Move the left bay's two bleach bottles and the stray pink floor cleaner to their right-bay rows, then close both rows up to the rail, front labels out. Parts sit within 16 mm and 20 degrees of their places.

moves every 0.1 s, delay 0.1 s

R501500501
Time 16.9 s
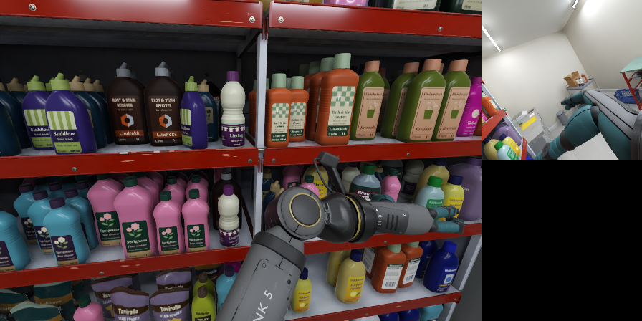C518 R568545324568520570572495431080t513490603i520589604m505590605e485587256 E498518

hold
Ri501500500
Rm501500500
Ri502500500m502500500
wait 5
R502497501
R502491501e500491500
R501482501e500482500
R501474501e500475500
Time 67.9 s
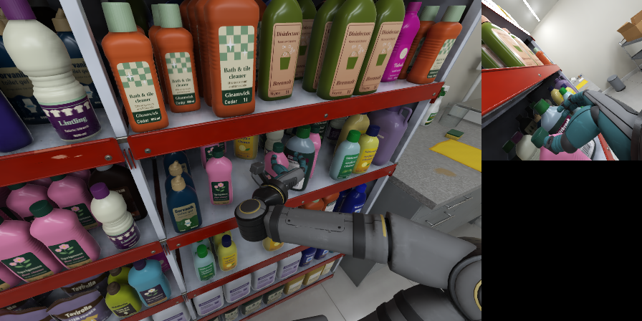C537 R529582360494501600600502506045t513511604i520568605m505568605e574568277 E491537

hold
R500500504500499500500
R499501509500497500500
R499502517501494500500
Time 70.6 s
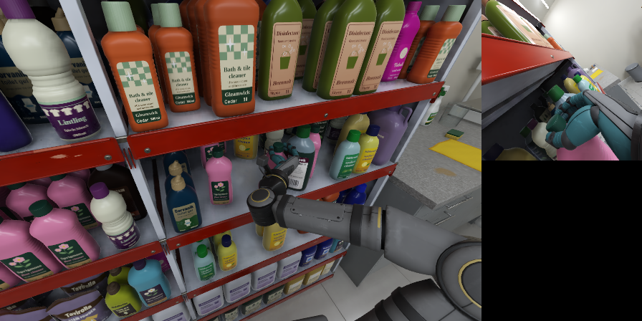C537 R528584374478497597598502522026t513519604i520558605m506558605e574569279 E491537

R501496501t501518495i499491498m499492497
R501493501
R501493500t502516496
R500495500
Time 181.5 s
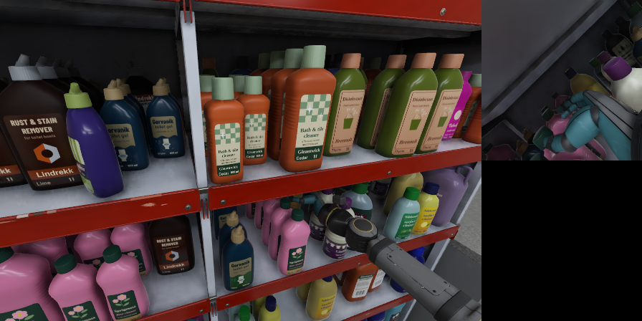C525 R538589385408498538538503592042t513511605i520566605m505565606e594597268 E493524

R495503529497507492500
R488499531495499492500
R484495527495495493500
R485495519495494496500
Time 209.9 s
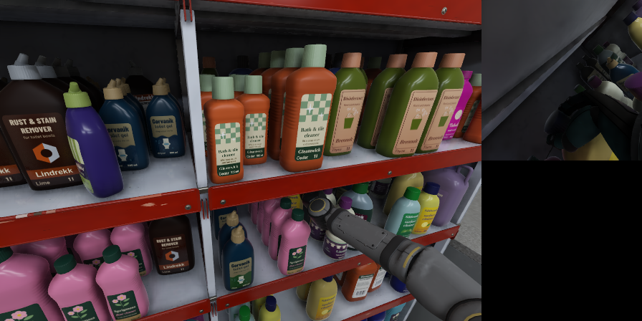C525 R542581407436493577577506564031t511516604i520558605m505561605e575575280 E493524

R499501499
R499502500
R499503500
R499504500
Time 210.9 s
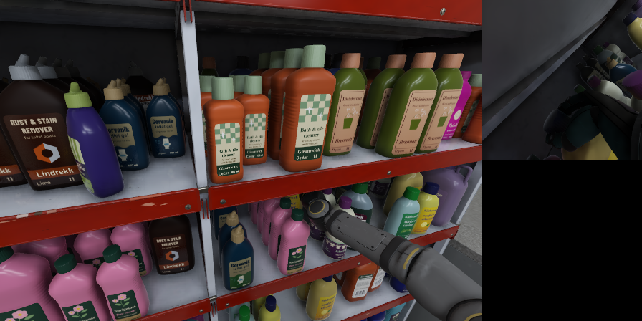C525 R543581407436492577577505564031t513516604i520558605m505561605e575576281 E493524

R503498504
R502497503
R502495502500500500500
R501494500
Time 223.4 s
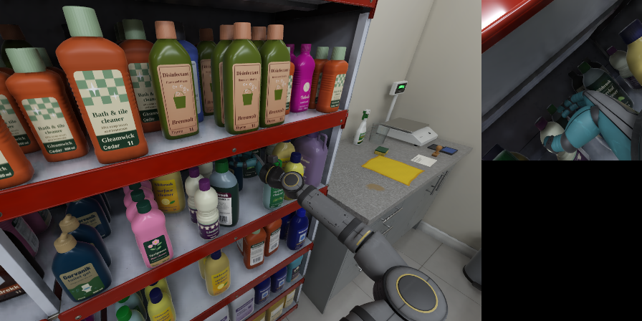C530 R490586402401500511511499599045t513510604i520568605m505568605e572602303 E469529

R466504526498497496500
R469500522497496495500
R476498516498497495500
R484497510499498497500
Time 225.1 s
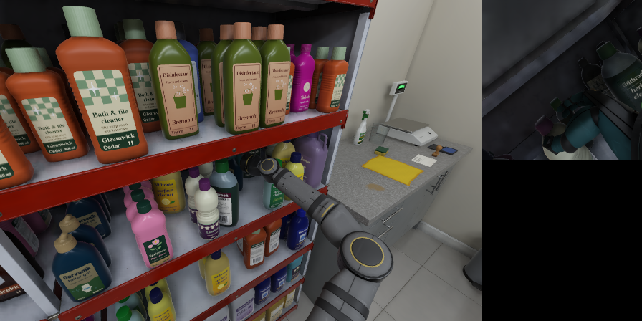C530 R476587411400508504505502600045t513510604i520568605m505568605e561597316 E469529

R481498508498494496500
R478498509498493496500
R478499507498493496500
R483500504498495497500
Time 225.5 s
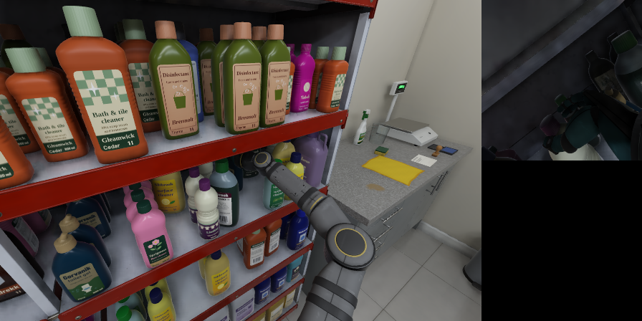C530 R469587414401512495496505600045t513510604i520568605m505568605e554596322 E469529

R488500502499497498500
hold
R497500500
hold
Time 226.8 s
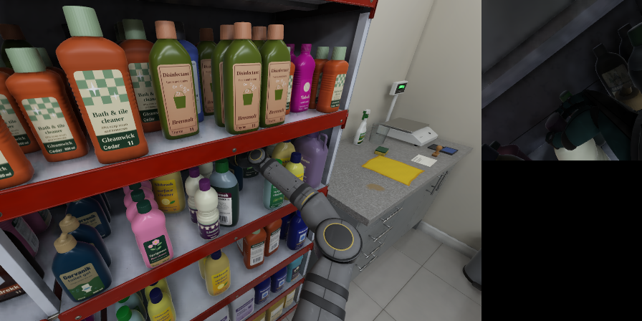C530 R466587414401514493494506600029t513518604i520560605m505560605e551595323 E469529

Rt500504500i500496500m500501500
Rt500499500i500496500m500501500
Rt500503499i500499500m500497499
Rt500510498i500496499m500493498
Rt501517495i499493498m500491497
R500497500t501518495i499492498m500491497
R500494500i499492498
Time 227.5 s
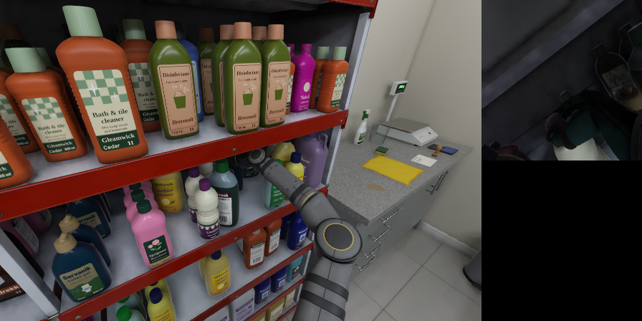C530 R466587414401514493494506600025t513520604i520558605m506559605e551595323 E469529

R500492499499499500500
R499493498t503517496m499491497
R498495496500497500500
R497497493501495500500
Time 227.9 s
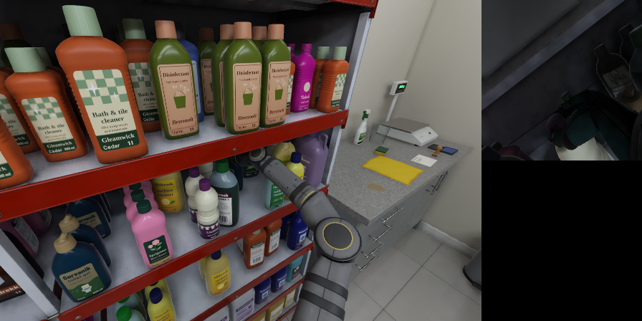C530 R466585414401514492493507599025t511521604i520557605m505559605e550595323 E469529

R496497490500493501500
R495497487500491501500
R493498485500489500500
R492498482500488500500
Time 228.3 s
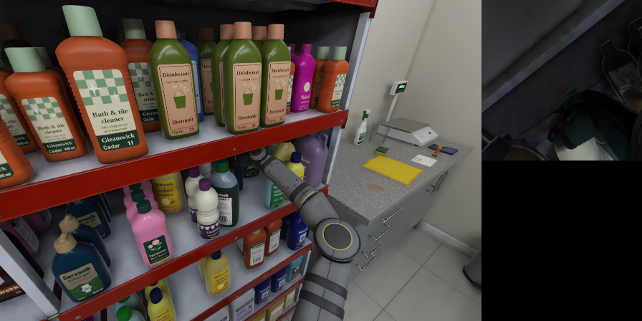C530 R464585410403514482483507598025t511521604i519557605m505559605e550597324 E469529

R492498481500488500500t505517495e499510505
R493499481500489500500e500510504
R494499483500491500500e500507503
R495499486500493500500e500503501
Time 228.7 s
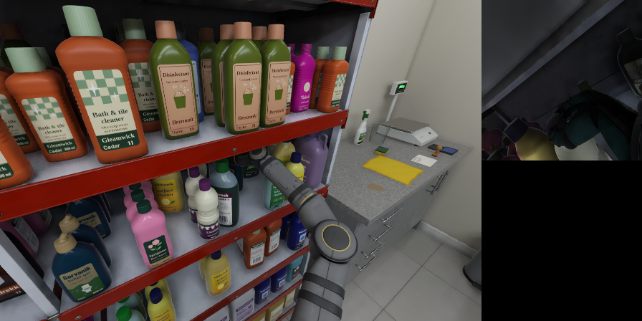C530 R461584403406514469469507595025t512521604i519558605m505559605e550600326 E469529

R496499489500494500500e500501500
R497499493
R498502495
R499506498500499500500
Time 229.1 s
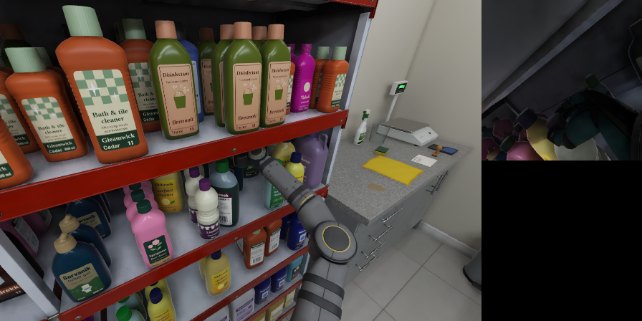C530 R460585399408514463463507593025t513521604i520558605m505559605e550600326 E469529

R500506499
R500504500
hold
hold
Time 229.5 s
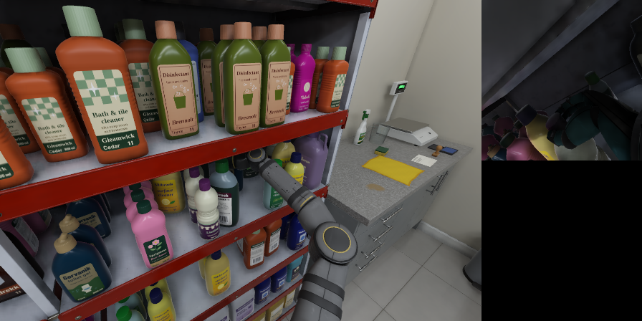C530 R460587398409514462463507593025t513521604i520558605m505559605e551601326 E469529

R500501499t502508498i499496499m500495499
Rt499500500i499500500m499500500
Rt500499500i500501500m500501500
Rt500499500i500502500m500502500
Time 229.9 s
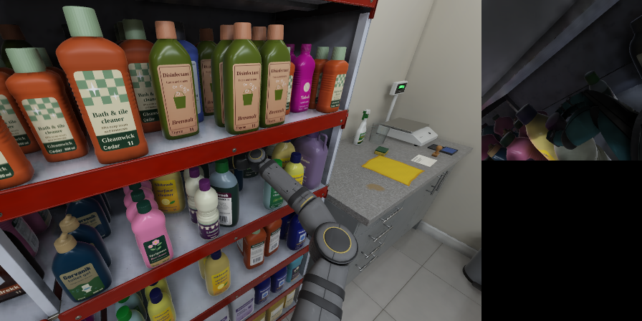C530 R460587398409514462463507593029t513519604i519560605m505561605e551601326 E469529

Rt500498500i500502500m500502500
Rt500497500i500503500m500503500
Rt500492500i500508500m500507500
hold
hold
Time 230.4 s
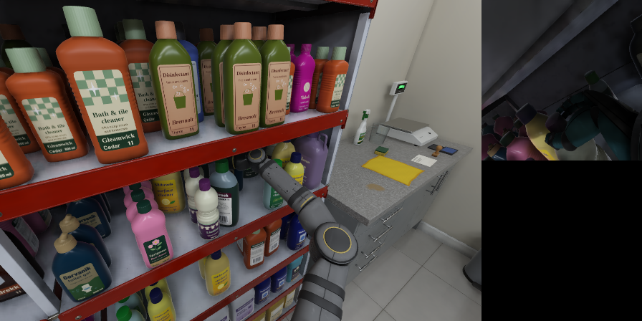C530 R460587398409514462463507592041t513513604i519566605m505567605e551601326 E469529

hold
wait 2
R502499501500501500500
R505498503500503501500
R512497505501507502500
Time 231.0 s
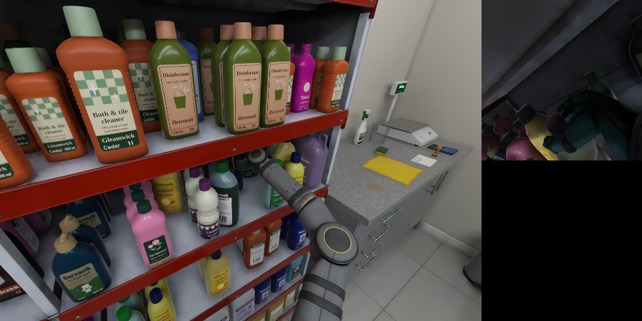C530 R461587399408514463464507593045t513511604i519568605m505568605e551601326 E469529

R520496507502511503500
R527496508502515504500
R532498509502517505500
R535501508502519507500
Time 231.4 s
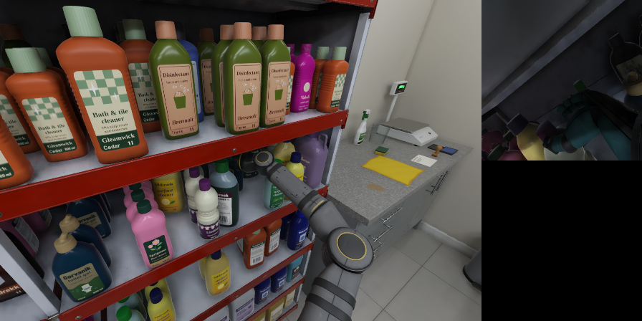C530 R469585402403510480480503598045t513511604i519568605m505568605e559601320 E469529

R538504505503519508500
R541504500503518509500
R543501494503517508500
R543493486501516505500
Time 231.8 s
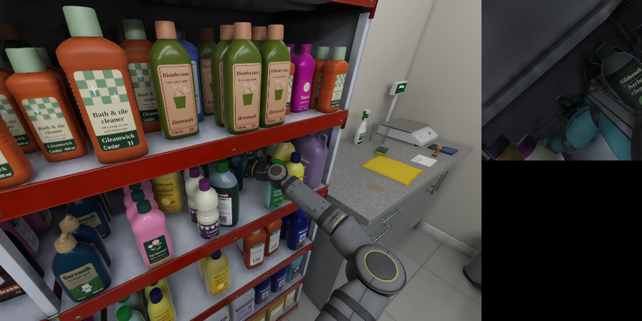C530 R484586403400499504504499600045t513511604i519568605m505568605e569604309 E469529

R543485477500515502500
R538480471499514500500
R531479470499512499500
R522482475498509498500
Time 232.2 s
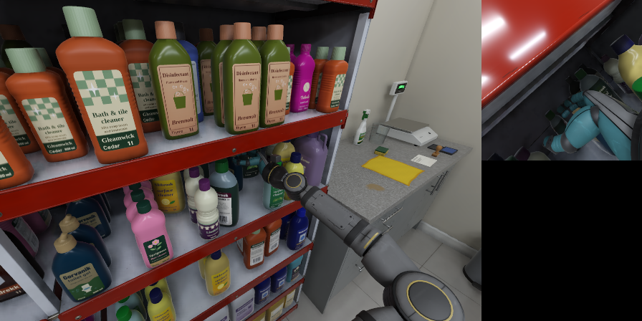C530 R499580394403498523523499597045t513511604i519568605m505568605e575595290 E469529

R513487482499506499500
R507493490499503499500
R503497496
hold
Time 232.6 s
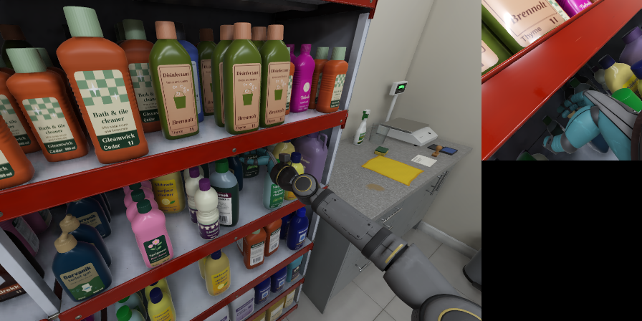C530 R503576390404500528528500596045t513511604i519568605m505568605e575590281 E469529

R499500501500500500500
R499500501
hold
B498498501
B492493504
B484486508
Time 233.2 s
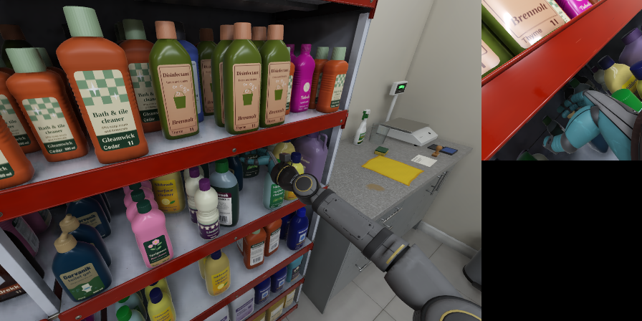C530 R503577389404500528528500596045t513511604i519568605m505568605e576590281 E469529

B476478512
B468472515
B462466518
B458461521
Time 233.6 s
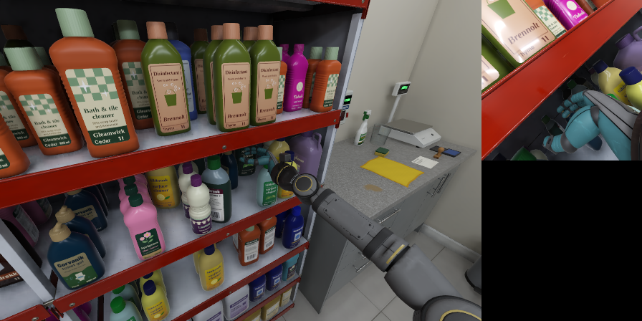C530 R503577389404500528528500596045t513511604i519568605m505568605e578590281 E469529

B454458523
B452456523
B451456523
B452457523
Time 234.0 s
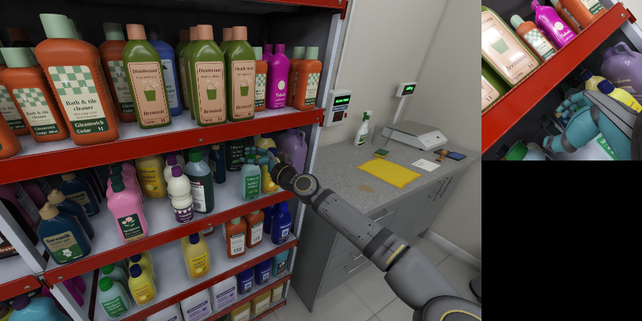C530 R503576389404500528528500596045t513511604i519568605m505568605e578590281 E469529

B455459523
B459462521
B464467518
B470473514
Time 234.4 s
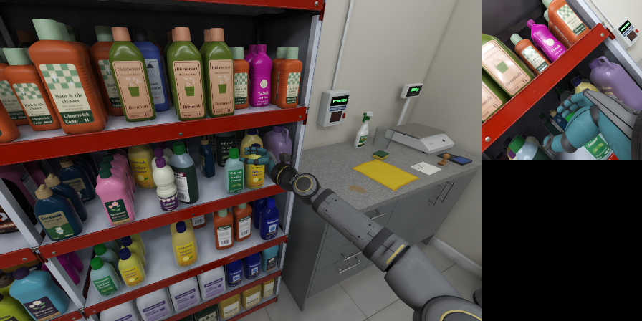C530 R503576390404499528528500596045t513511604i519568605m505568605e576590281 E469529

B477480511
B486488507
B494495503
hold
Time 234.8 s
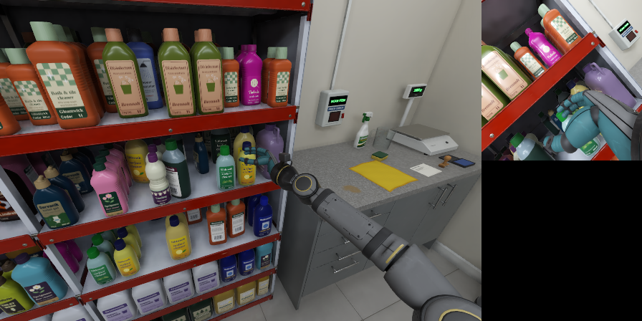C530 R503576390404499528528500596045t513511604i519568605m505568605e574590282 E469529

hold
hold
hold
hold
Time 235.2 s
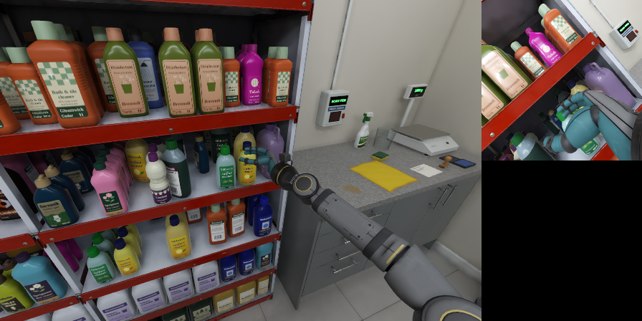C530 R503576389404500528528500596045t513511604i519568605m505568605e575590281 E469529

hold
R498501501
R494503503498500500500
R486508507495500500500
R476514511491501500500
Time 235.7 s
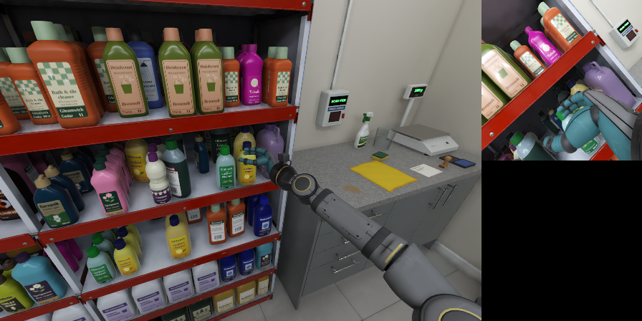C530 R501578390404500528528502596045t513511604i519568605m505568605e573588282 E469529

R467520515489502499500
R462524516487504498500
R461525517487507497500
R463524516488510497500
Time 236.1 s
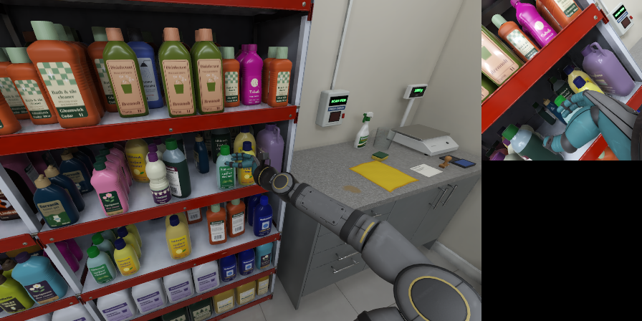C530 R488586396405506532532517593045t513511604i519568605m505568605e563576288 E469529

R467520515490512497500
R472514513493513497500
R477507510497513497500
R482501507500512497500
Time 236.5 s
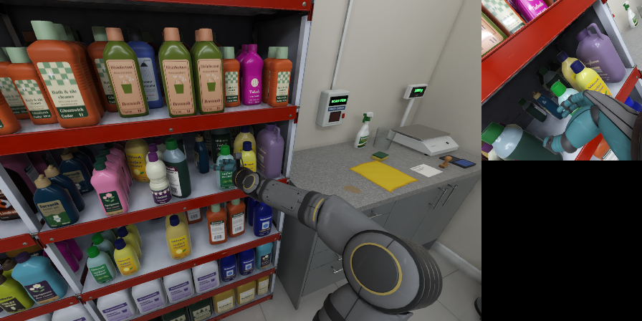C530 R478592401412513545547524585045t513511604i519568605m505568605e543563290 E469529

R487496504501510498500
R491494503502508498500
R495495502502506499500
hold
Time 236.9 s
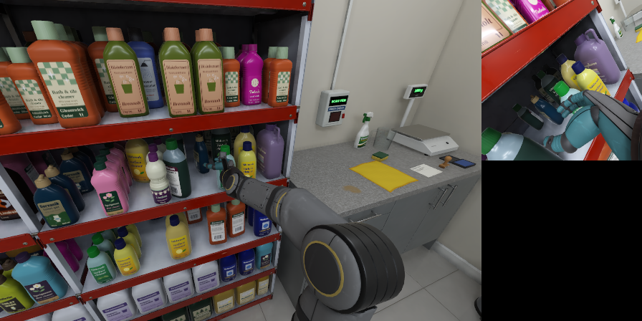C530 R474591403417514554556521580045t513511604i519568605m505568605e530559288 E469529

hold
hold
hold
R498503499
R495507496499502499500
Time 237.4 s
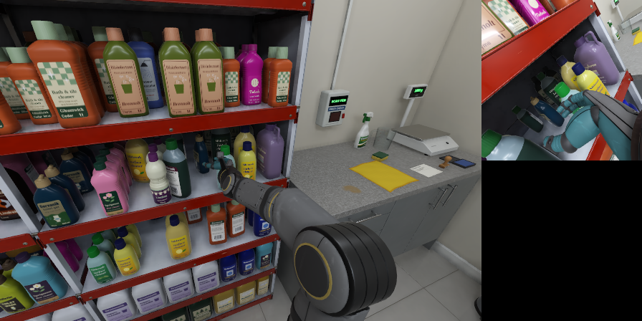C530 R474591403418514555557520580045t513511604i519568605m505568605e528558287 E469529

R492511493499505498500
R492514490499508497500
R493513487501511497500
R498510484503513497500e453498474
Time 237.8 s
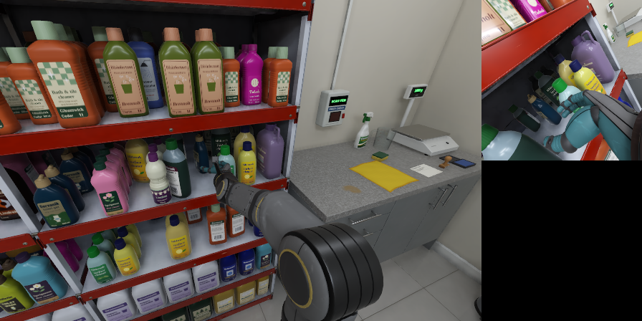C530 R472595400422516561563520575045t513511604i519568605m505568605e518557283 E469529

R502504481506515497500
R507495479510516498500
R512487477513516499500
R514479475515515501500
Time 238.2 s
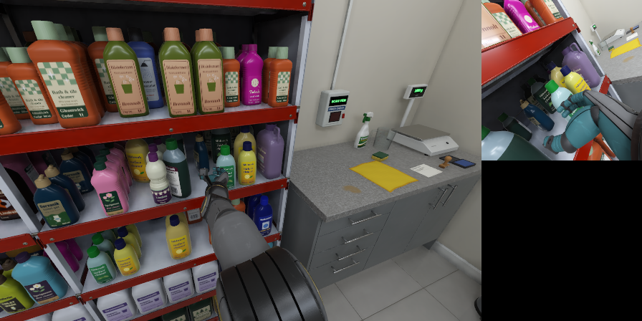C530 R473596393436512575576511564045t513511604i519568605m505568605e500558270 E469529

R515474474516513502500
R514473476516511503500e471519465
R511477480514509503500
R508483486510506503500
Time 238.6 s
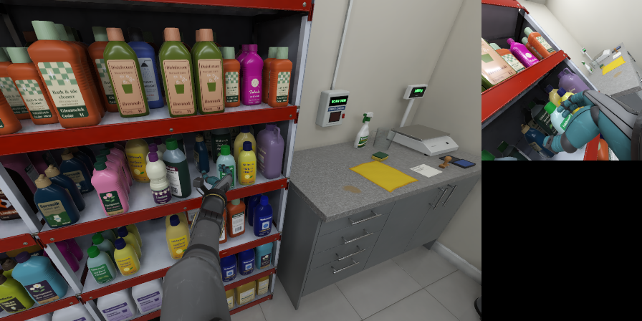C530 R479586384448495585585502552045t513511604i519568605m505568605e489565257 E469529

R504491492
R502496498502501501500
hold
hold
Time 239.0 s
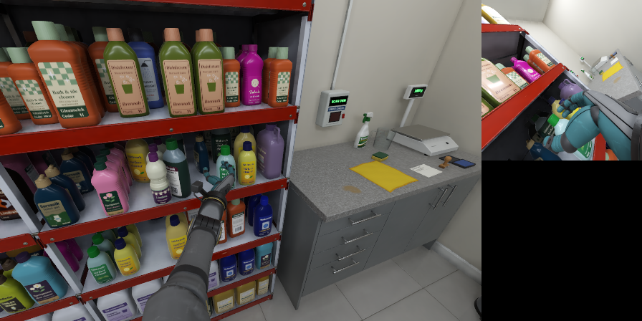C530 R480582381452488587587500549045t513511604i519568605m505568605e487567254 E469529

R501500501
hold
B503499500
B512497500
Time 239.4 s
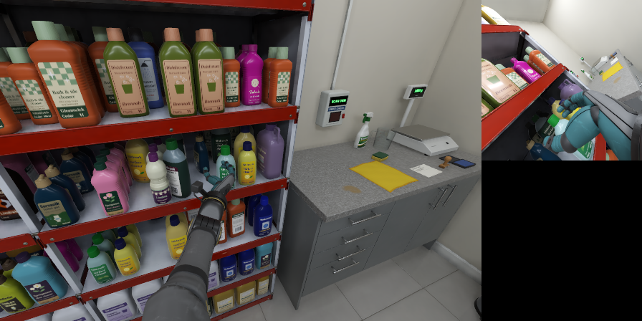C530 R480582381452488587587500549045t513511604i519568605m505568605e487567255 E469529

B524495500
B536493501
B547490501
B555489501
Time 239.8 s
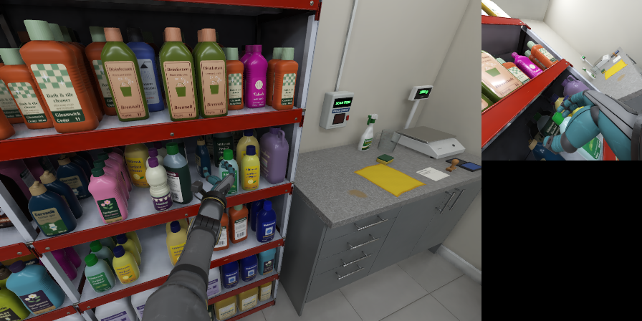C530 R480582381452488587587500549045t513511604i519568605m505568605e487567255 E469529

B559488501
B561487501
B560487500
B556488500
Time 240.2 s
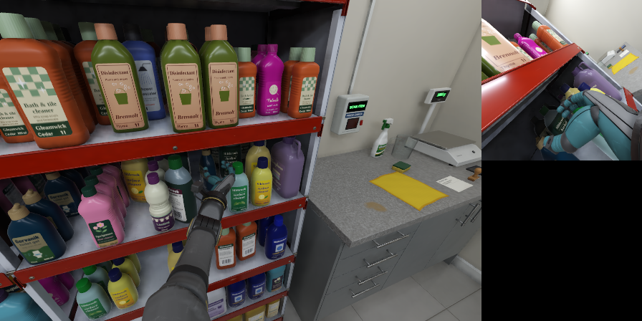C530 R480582381452488587587500549045t513511604i519568605m505568605e487567254 E469529

B550490501
B541492501
B529494500
B516497500
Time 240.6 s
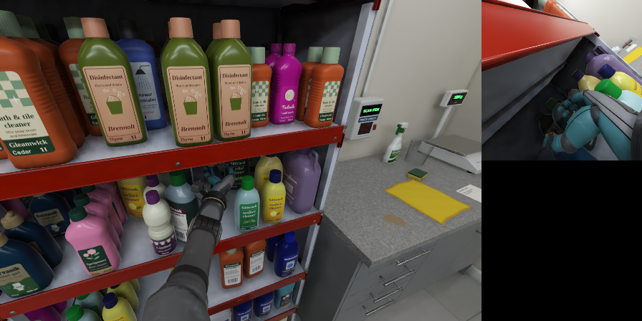C530 R480583381452488587587500549045t513511604i519568605m505568605e488567253 E469529

hold
hold
hold
hold
